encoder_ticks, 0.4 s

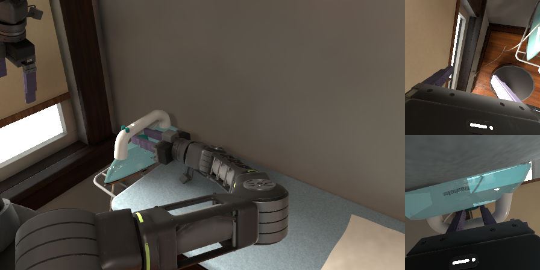R joints 34 86 53 86 15 37 61, 546 158 951, 1 100 -8, -100 1 0, 40. L joints -108 40 -131 123 -6 66 -24, 325 363 1143, 0 34 -94, 0 -94 -34, 110. Torso joints 595. Camera -84 -527 1525, 68 50 -53, 59 -81 0
2430,3021,2651,3027,2220,2468,2745,40,821,2505,560,3453,1975,2802,1774,110,595

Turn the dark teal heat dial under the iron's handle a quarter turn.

2559,3091,2725,3227,2247,2165,2639,35,821,2505,560,3453,1976,2801,1774,110,595
